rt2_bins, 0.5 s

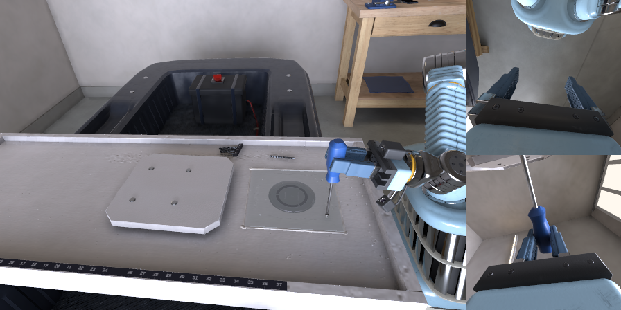R 450 -644 943, 9 -98 19, 100 10 0, 29. L 311 -32 962, 0 0 -100, 0 100 0, 94. Camera 925 -758 1298, -80 -14 -59, -13 99 -7

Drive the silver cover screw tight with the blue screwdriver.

0 128 128 128 128 128 209 255 128 128 128 128 128 128 0
